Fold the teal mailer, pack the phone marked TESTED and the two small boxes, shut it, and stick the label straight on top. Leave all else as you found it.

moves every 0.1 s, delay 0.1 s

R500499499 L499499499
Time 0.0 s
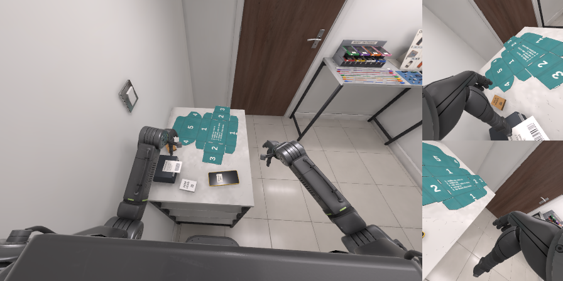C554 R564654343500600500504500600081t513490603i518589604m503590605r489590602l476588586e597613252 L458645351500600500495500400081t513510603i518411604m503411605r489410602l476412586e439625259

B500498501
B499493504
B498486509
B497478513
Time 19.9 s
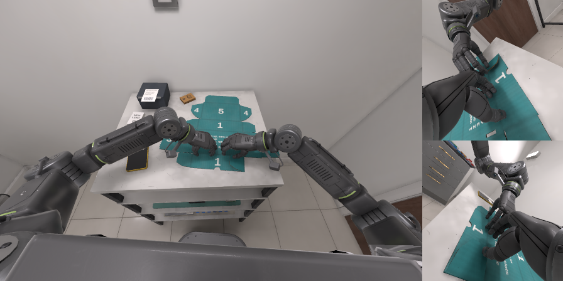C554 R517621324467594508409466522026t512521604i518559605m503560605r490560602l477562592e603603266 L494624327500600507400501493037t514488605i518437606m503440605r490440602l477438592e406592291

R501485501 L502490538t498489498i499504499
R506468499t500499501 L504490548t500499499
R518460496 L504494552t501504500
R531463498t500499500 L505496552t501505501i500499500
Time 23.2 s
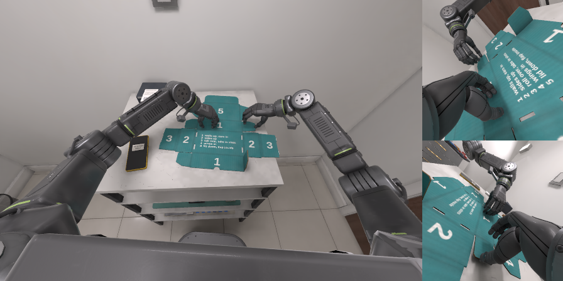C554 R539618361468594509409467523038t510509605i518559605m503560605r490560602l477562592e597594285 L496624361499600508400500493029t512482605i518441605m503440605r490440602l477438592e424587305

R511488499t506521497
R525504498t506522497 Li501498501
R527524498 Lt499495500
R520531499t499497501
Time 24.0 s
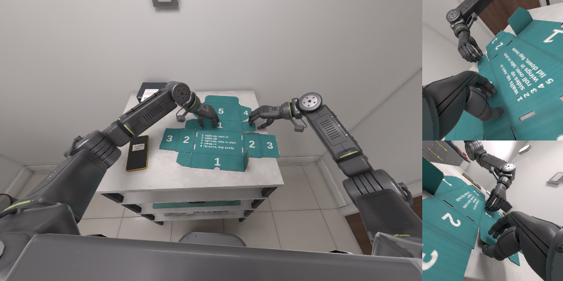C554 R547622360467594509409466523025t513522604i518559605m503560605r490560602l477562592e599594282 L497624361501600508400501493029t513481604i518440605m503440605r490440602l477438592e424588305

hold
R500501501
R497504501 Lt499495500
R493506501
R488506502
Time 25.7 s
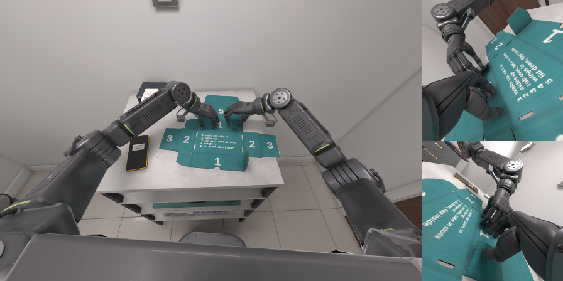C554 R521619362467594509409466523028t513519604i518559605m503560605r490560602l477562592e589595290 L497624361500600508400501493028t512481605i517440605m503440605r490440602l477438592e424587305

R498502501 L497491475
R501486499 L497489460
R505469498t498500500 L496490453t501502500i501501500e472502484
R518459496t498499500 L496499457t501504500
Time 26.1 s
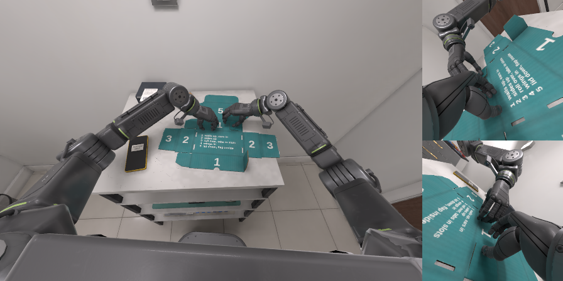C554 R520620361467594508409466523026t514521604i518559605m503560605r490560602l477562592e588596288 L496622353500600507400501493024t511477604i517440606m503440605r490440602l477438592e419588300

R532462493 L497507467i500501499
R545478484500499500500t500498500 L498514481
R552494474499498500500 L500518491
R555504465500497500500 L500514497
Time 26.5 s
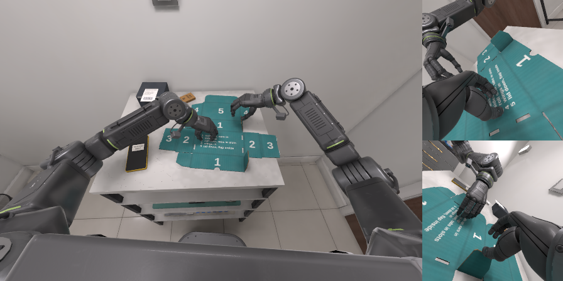C554 R529608359467594509409466523027t512520604i518559605m503560605r490560602l477562592e595591287 L495623342501600508400501493027t512481604i517441605m503440605r490440602l477438592e413590296

R556509462500497500500e541492460 L499513498
R556514463499497500500e541487458 Lt502500501
R555519465499497500500e536487458 Lt503500501i501499501
R551527467e528492459
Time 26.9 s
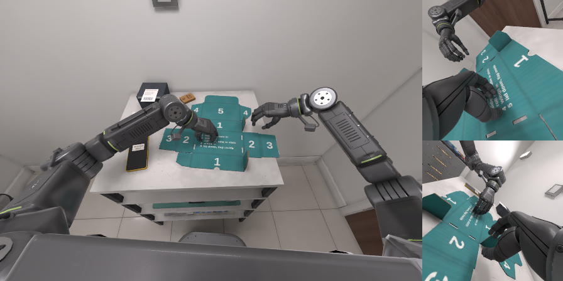C554 R548610348467594508408466520028t513519604i518559605m503560605r490560602l477562592e609590275 L495624342501600508400501493028t510481604i517441605m503440605r490440602l477438592e412591297

R546532470 L499513499t504499501i501498501
R531526479 Lt504499501
Lt505499501i501497501
hold
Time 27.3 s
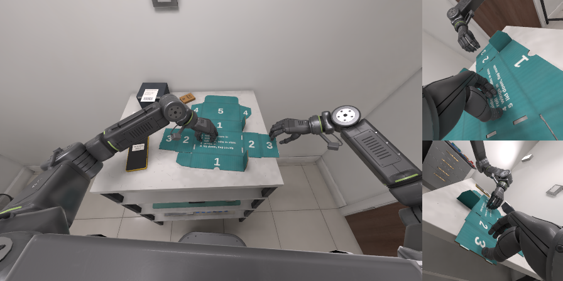C554 R564619338466594508408466519028t513519604i518559605m503560605r490560602l477562592e617588262 L495624342501600508400501493028t511482604i517442605m503440605r490440602l477438592e412590297

Li502497501
Lt505499501
Lt506499501i501496501
R500505500500500503500
R501512500502499510500 Li501496501
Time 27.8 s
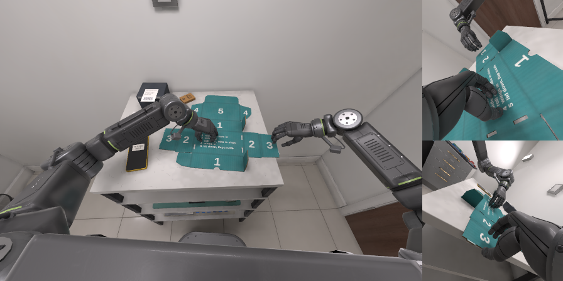C554 R565620337467594507408466519028t513519604i518559605m503560605r490560602l477562592e617588261 L495624343500600508400501493028t512481605i518442605m503440605r490440602l477438592e413590297

R500517500503499515500
R498518500503500516500 Li501496501
R493514500502500513500 Lt506499500
R489508501 Li501495501
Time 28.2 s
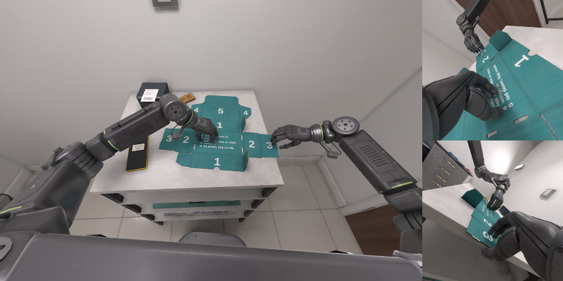C554 R565625337454588509413453517028t513519604i518559605m503560605r490560602l477562592e615592260 L495624343500600508400501493028t512481605i518441605m503440605r490440602l477438592e413590297

R488499501500500501500
R490492501499500495500 Lt507498500
R488488501498500490500
R481488502497500486500 Li500494501
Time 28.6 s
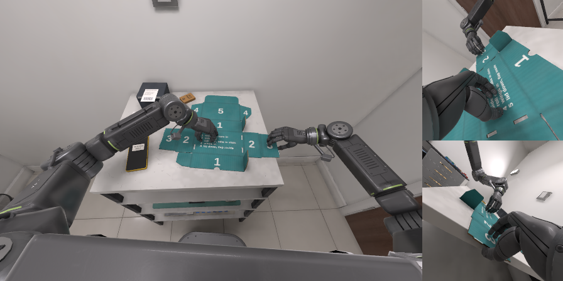C554 R561626337450586509415449517028t513519604i518559605m503560605r490560602l477562592e613595260 L495624343501600508400501493028t512481604i518441605m503440605r490440602l477438592e413590297

R473491503497500486500
R468494503498500489500t500501500
R469493503499500493500e496497514 Lt508498501
R475488502t501509500e498496511 Li500493501
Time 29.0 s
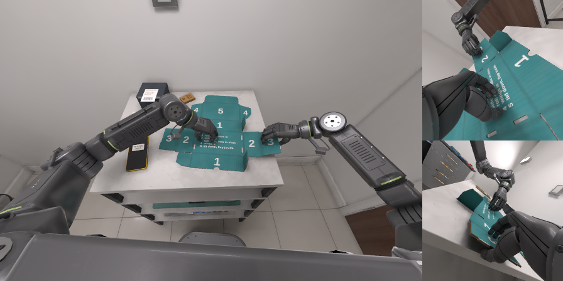C554 R554623338464593506409464518036t512511605i518559605m503560605r490560602l477562592e614591264 L495624343501600508400501493028t511482604i518442605m503440605r490440602l477438592e412590297

R479480502t502519500
R481473502t503520499 Lt509496500
R482472502t502513498 Li500493501
R482475501
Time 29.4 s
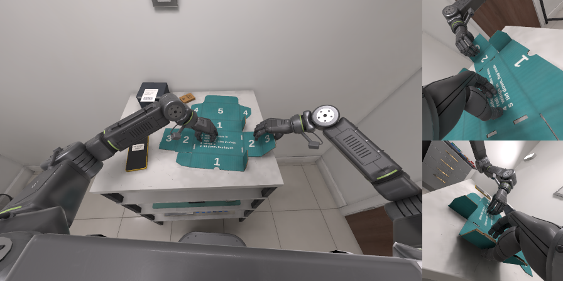C554 R547616339467594506408466518029t512518605i518559605m503560605r490560602l477562592e613589268 L495624343500600508400501493028t511481605i518440605m503440605r490440602l477438592e413590297

R487473501
R497465500t501505499
R499460504499500496500t501503500 L496504499499500498500t509498500
R491460511498500489500t500501500e494477530 L491488502499500496500t510498500
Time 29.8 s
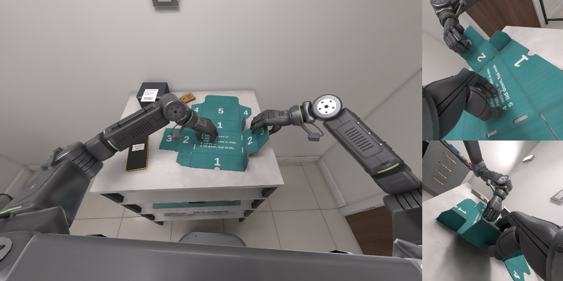C554 R543607339467594506408466518022t513525604i518559605m503560605r490560602l477562592e613587271 L495624342500600508400501494028t512480604i518440605m503440605r490440602l477438592e413590297

R476475522498500484500t500499500e483473545 L481475507498499491500
R463496532499501482500t500498500e474472551 L470467512498498486500t501501501
R456515537501502483500t499497500e464482550 L462469515498498482500t494502500i500502500
R454527540502502484500t499496500e455492547 L458475518498499481500t493502500i500505500
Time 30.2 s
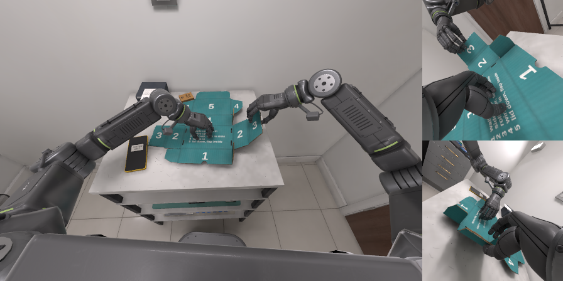C554 R537598344481598504404481519023t513524604i518559605m503560605r490560602l477562592e608579282 L490618343509599506401509493029t521479605i518435606m503440605r490440602l477438592e407588294

R459537536502502486500e455501537 L460485525498499482500t495501500
R470547526502501490500t500498500 L464499532498499485500t497501500i500504499
R482552515502501494500 L472514538499499489500
R492550506t500500501 L481526540
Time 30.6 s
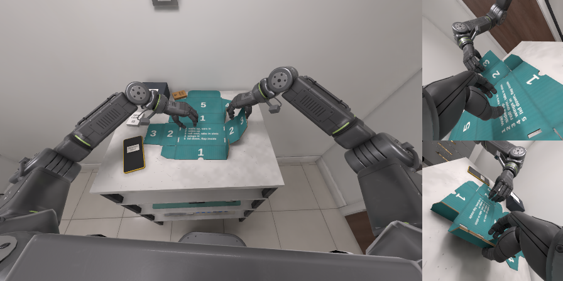C554 R525609357499600505402498521028t512519604i518559605m503560605r490560602l477562592e595578295 L477612352529595504405530491028t513481605i518440606m503440605r490440602l477438592e403588289

R497544501 L490527533
R500536500 L496518520
R500526500t500502500
Rt500503500 L499502501
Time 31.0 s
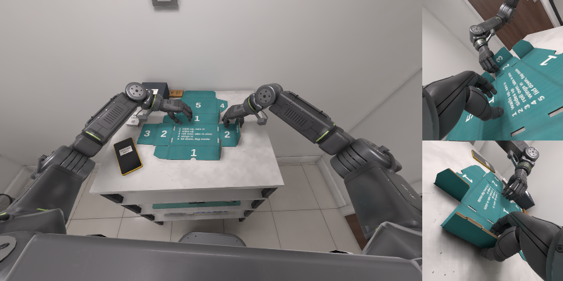C554 R522624359501600507402499521030t513517605i518559605m503560605r490560602l477562592e591584295 L472620363535594503407535490028t513481605i518441605m503440605r490440602l477438592e409590293

hold
Rt500503499
Rt501504499i501503502
Ri501504502
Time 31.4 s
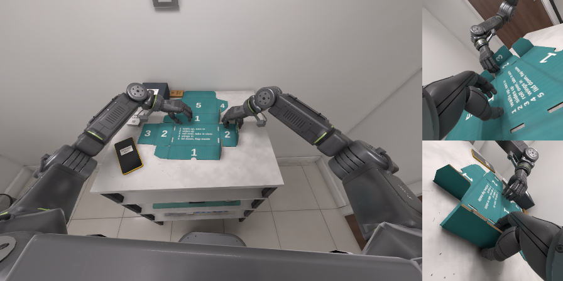C554 R522624360499600507402497521029t512517605i517557604m503559605r490560602l477562592e590585296 L472620364534594504407535490028t513481605i518441605m503440605r490440602l477438592e410590295

Rt501505499
Ri501505503m500501501
Rt501506499 L501501501
Ri501506503 L501501502
Rt501506499
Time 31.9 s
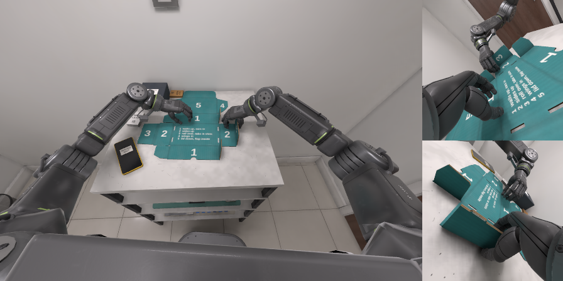C554 R522624360498600507402497521029t512517605i517557605m503560606r490560602l477562592e590585296 L472620365534594504407534490028t513481605i518441605m503440605r490440602l477438592e410590295

Ri501507502
Rt501507499i501508502
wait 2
R503509497497497499500t500502500i500497501m500494500r500495500l500495500 L500498501
R504505496496494500500t500501500i500495500 L500497501
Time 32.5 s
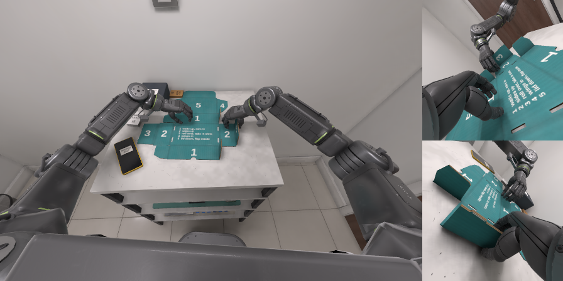C554 R522624360498600507402497521028t512518604i518558605m503560606r490560602l477562592e590585296 L472621365534594504407534490028t513481605i518441605m503440605r490440602l477438592e410590295

R506501495497492501500i500494500m500494499r500495500l500495500
R507498492499491501500i501492499m500494499r500494500l500495500
R508494491500491502500i501491499m500494500r500495500l500495500 L501498498
R506492491500491504500i500492499m500495500r500494500l500495500
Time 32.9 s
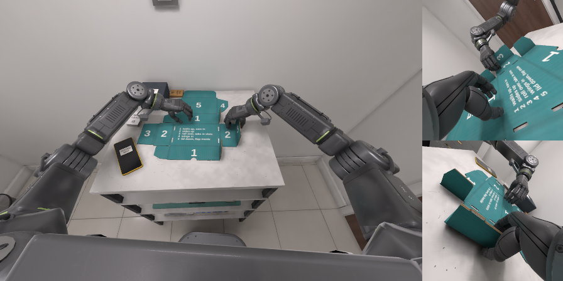C554 R524624358495600504401495514023t512518605i517555606m503553605r490554602l477556592e591584294 L472620364534594504407534490028t513481605i518441605m503440605r490440602l477438592e410590294

R504491493500492504500i500494500m500495500r500494500l500495500
R503493494500493503500i500495500m500495500r500494500l500495500
R502495496i500495500m500495500r500494500l500494500
R502497497500498501500t500504499i500498499m500499499r500494500l500493500 L501499497500500501500
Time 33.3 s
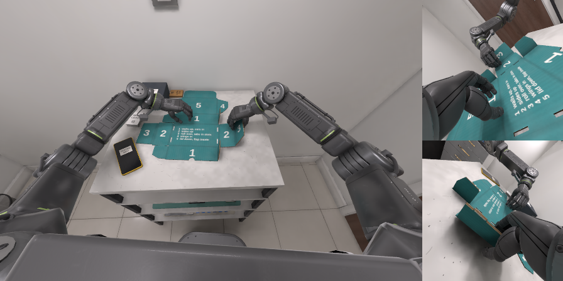C554 R525621356491600504401491504015t512519604i518546606m503546605r489546603l477549592e592584294 L472620364534594504407534490028t513481605i518441605m503440605r490440602l477438592e410590294

R507499495t501510498i500497498m500499498 L509500489500500504500
R513500491m500500499 L517500480501500507500
R521500487500501500500t501508499i500497499m500498500r500497499l501498500 L523500474501500510500
R527500484t500504500i499495499r501496498 L525500471501500511500
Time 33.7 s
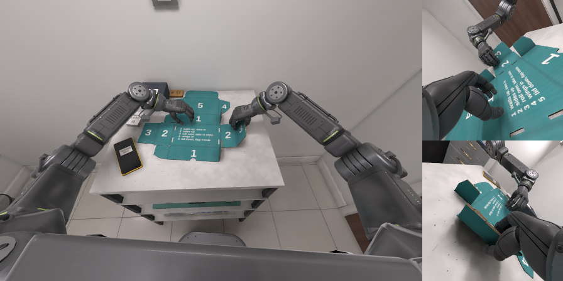C554 R527621354490599503401490502005t513526603i518543604m503544604r489542603l476542592e594584292 L475620361531595504405531490028t513481605i518441605m503440605r490440602l477438592e409590293

R530500482500502500500t500503500i499494499r501496498e525496481 L526501471501499511500
R531500481t500505499i499493498m500497499l500498500 L526501471501499511500
R531500482t500508498i500492497m500497499 L526501471501500511500
R530500482500501500500t500509497i500492497m500497499 L525501471501500511500
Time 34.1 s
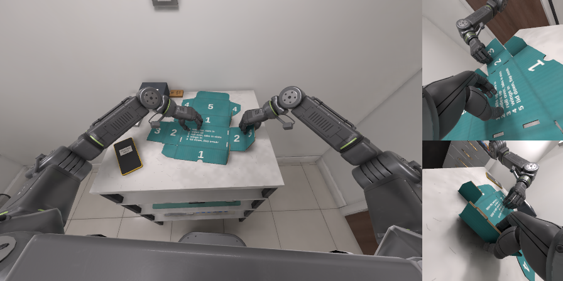C554 R537621349490599504401490504001t513528603i517542605m503542604r490539602l477541592e603584286 L483620352517598505402518490028t513481605i518441605m503440605r490440602l477438592e407590292

R527500484t500511497i499491497m500497499 L525501471501500511500
R522500487t500512496i499490496m500497499 L524501473501500511500
R513500491t500514496i499489496m501496499 L517506481501500508500
Rt501515495i499488495m501495499 L509511490
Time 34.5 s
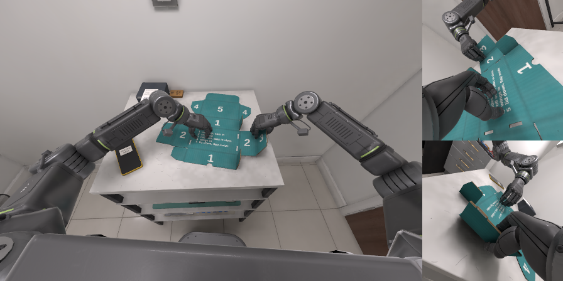C554 R546621344490599504401489505000t513529604i517541605m503540604r490539602l477540592e610582279 L491621343504600506401504490028t513481605i518441605m503440605r490440602l477438592e409589294

L502517496
L499518498
L499514499
hold
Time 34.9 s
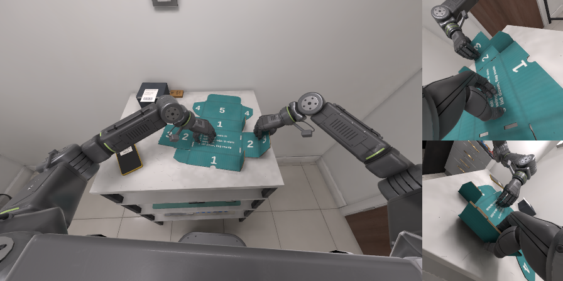C554 R548621343490599504401490505000t513528604i517539605m504539605r490538601l477540592e611582278 L493624341500600507401501490028t512481604i517441605m503440605r490440602l477438592e411590295

R500501501
Li501499501
hold
Lt501499501
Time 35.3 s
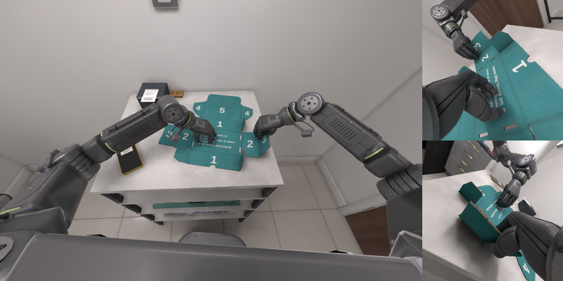C554 R548621344490599504401489505000t513528604i516540605m504539605r490538601l477540592e610582279 L493624342500600507401500490029t512482604i517441605m503440605r490440602l477438592e411591296

Rt500509498i500495498m500498499
Rt499500500i500501500m500499500 Lt501498501
Rt500499500m500501500r500501500l500501500 Li501498501
Rt500499500i500502501m500502500r500502500l500502500 Lt502498500
Rt500498500m500503500r500503500l500503500
Rt500498500i500504501m500503500r500504500l500504500
Rt500492499i499514500m500513500r500513501l499513501 Li500497501
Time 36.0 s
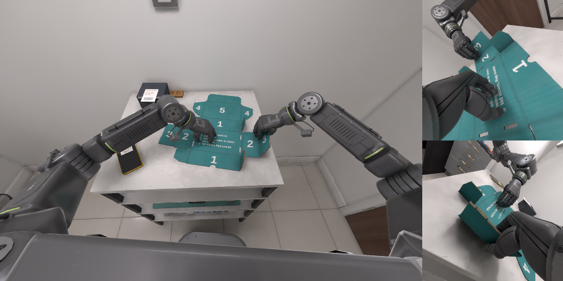C554 R548621344490599504401490505003t513526604i516541605m504541605r490540601l477541592e610582279 L493624342500600507401501490028t512482604i518441605m503440605r490440602l477438592e411591296

Rt500486499i500519498m500518500r500516501l499519500
Rt500486499i501518499m500514500l500515500
Rt500489500i501509500r500509500l501507499
Ri501502501m500502500l501503499
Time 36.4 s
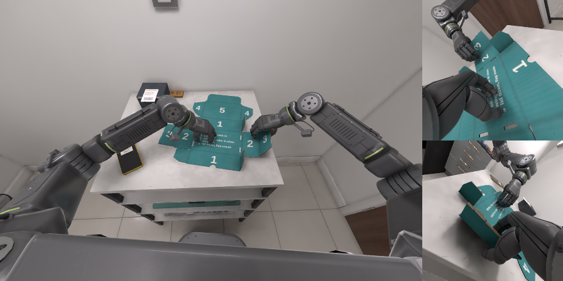C554 R548621344490599504401490505031t513514604i516558604m504557605r490555602l476558592e610582279 L493624342500600507401501490028t512482604i518441605m503440605r490440602l477438592e411591296

Lt502497501i501496501
Rt499500500
Rt500502500l500501500
Rt500503500 Lt502497500
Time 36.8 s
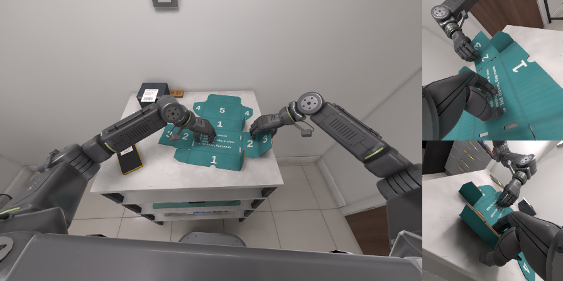C554 R548621344490599504401490505039t513508604i517560605m504559605r490559602l477561592e610582279 L493624342500600507401501490028t512481605i518441605m503440605r490440602l477438592e411591296

Rt500504500
Rt500504500 Lt502498500
hold
Rt499503501 L499514499
Rt499503501
Li500496500
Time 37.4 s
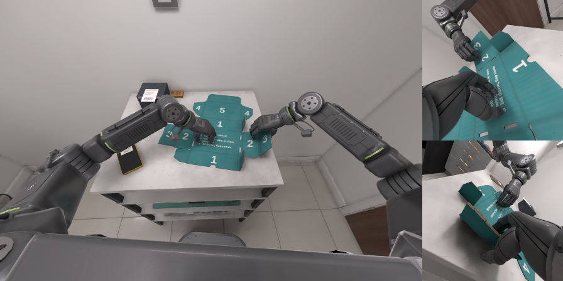C554 R548621344490599504401490505034t513513604i517560605m504559605r490559602l477562592e610582279 L493624342500600507401501490028t512481605i518441605m503440605r490440602l477438592e411591296

hold
hold
Lt503498500
R501499500
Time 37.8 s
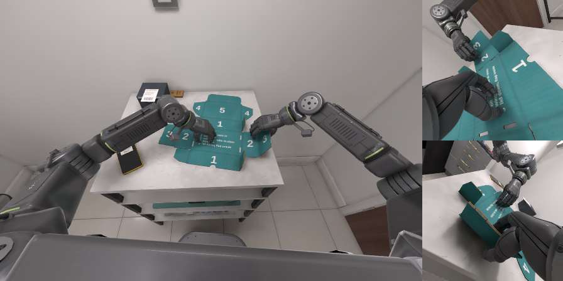C554 R548621344490599504401490505032t512515605i517560605m504559605r490559602l477562592e610582279 L493624342499600507401500490028t512481604i517440605m503440605r490440602l477438592e411590296

R504496500
R507486499t500500499 Li501497501
R509472497
R509457495t500499500e513474499
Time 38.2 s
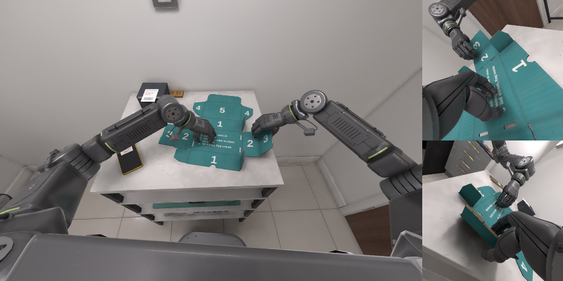C554 R549618343490599504401490505032t512515604i517560605m504559605r490559602l477562592e611582279 L493624342500600507401500490028t512481604i518440605m503440605r490440602l477438592e411591296

R507444495e515461501 Li500497502e498502498
R504449496t500501500e512464502
R502468498499501500500
Rt500502500
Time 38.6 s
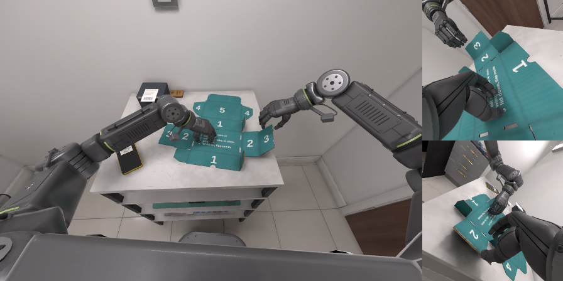C554 R552601342490599504401490505032t512515604i517560605m504559605r490559602l477562592e615571279 L493624342500600507401501490028t512482604i517441605m503440605r490440602l477438592e411590296

Rt500503500 Li501495501
Rt500503500
hold
Lt503497500
Li500495501
hold
Li500494501
hold
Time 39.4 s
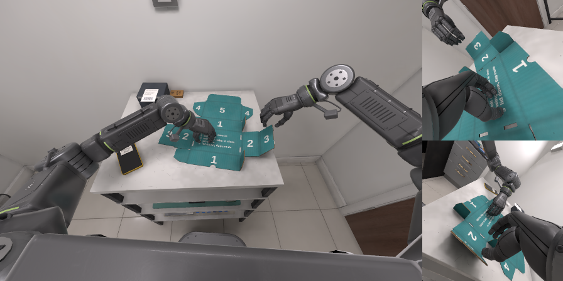C554 R552599342490599504401490506029t512518604i517560605m504559605r490559602l477562592e616569279 L493624342501600507401501490028t512481604i517441605m503440605r490440602l477438592e411590296

Lt504497501i501494501
hold
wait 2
R487498502500505503500
R475495505499511506500 L499511500t504498500
